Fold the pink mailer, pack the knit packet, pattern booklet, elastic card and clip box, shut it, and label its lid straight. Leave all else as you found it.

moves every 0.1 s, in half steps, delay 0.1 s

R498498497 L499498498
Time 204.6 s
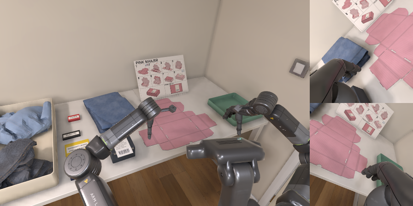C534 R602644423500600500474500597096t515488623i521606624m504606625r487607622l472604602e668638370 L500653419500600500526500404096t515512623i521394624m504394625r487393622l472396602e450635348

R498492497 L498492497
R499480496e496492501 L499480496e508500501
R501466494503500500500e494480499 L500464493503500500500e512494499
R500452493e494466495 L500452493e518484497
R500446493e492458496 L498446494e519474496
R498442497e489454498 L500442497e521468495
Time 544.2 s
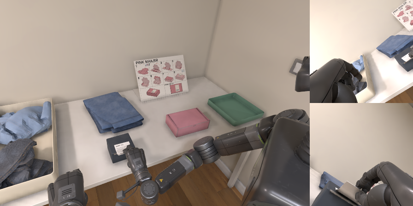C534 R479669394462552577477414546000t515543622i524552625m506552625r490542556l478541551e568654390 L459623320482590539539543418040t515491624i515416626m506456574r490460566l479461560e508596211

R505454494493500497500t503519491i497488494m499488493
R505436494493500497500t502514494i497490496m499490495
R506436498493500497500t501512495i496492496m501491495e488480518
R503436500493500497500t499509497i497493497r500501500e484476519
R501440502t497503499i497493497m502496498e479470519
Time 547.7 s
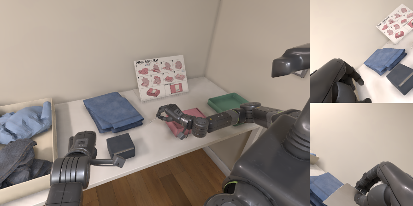C534 R518648441442565550451424542000t515540624i524551625m506551625r490543556l478541551e631635437 L458623360492590542517543411017t515476624i515431626m506456575r490460567l479461560e479596242

B516496421
B515496424
B514496431
B513497438
Ri498495498 B512498446
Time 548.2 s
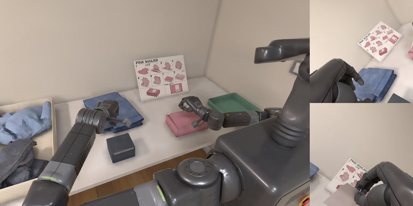C534 R549648464458565564465424554000t515540624i524551625m506551625r490543556l478541551e658635429 L470623403504591542492542410017t515476624i515431626m506456575r490460567l479461560e457596283

B509498456
B507499468
R503498498 B504499481
hold
hold
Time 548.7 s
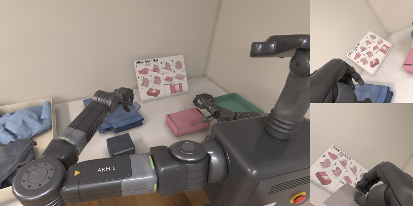C534 R568648472468565569473424559000t515540624i523551625m506551625r490543556l478541551e670635422 L480623423510591541479542412017t515476624i515431626m506456575r490460567l479461560e450596307

hold
hold
hold
hold
R504512512500502500500 L532518528498508501500t500496500i500505500
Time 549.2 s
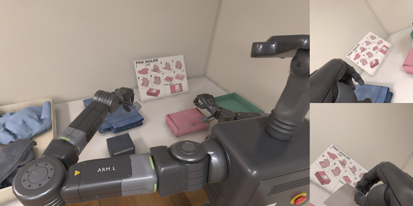C534 R568648472468565570473424559000t515540624i523551625m506551625r490543556l478541551e670635422 L480623423510590541479543412017t515476624i515431626m506456575r490460567l479461560e450596307

R507524520501504502500 L564536555495516503500t500495500i500506500
R506524518 L583550576493522505500i500506500
L583550579493520505500t499496500i500506500
L582550574495520503500t500496500i501506500
L583548571495520503500t500496500i501506500
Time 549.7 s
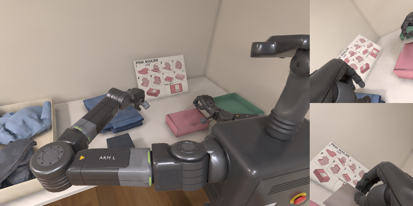C534 R569652475469564570475423559000t515540624i523551625m506551625r490543556l478541551e669637421 L493631435513592537467539414009t515471624i515437626m506456575r490460567l479461560e448602326

L583546571495522503500t500496500i501506500e523530611
L584546573495522503500t500496500i501506500e530524611
L582548574495520503500t500496500i501506500e538528605
L584550573495520503500t500496500e547530604
L584548573495520503500t500495500i500503499
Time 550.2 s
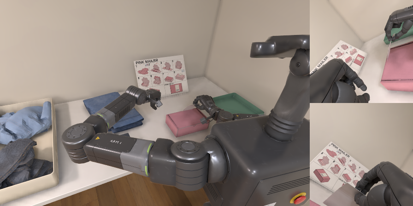C534 R569652475469564570474423559000t515540624i523551625m506551625r490543556l478541551e669637421 L513644453517594529451534419000t515465624i517446626m506456575r490460567l479461560e454609353

L583548571496520505500t500495500
L580546571496520505500t500495500
L581548570495522503500t500498499i499500500r500500499l500500499
R502498499 L583548571495522503500t500497499i500499500m500500499
L577546568497520502500i500501500
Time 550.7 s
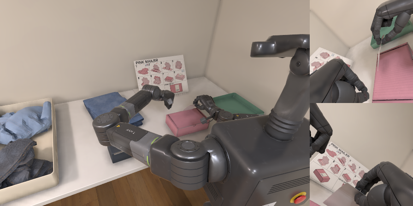C534 R569652475469564570475423559000t515540624i523551625m506551625r490543556l478541551e669637421 L532656472518596521437528428000t515462625i517450625m506456575r490460566l479461560e469617377

L551528545t501493498i501504498m500500498r500500498l501500498
L520512518501504502500t500495498i500503499m500500497
Lt501494498i501504498m500500497r500500497l500500498
Lt500495499i501505499m500500497l500499498
Lm500500497r500499498
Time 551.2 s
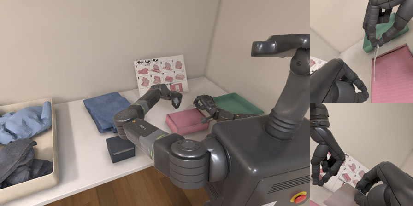C534 R569652475469564570475423559000t515540624i523551625m506551625r490543556l478541551e669637421 L543663481518597518430526434000t515460624i517449625m506456571r490460564l479461558e482621388

Lr500499498l500499498
hold
L500496497
L499496496i501504498
hold
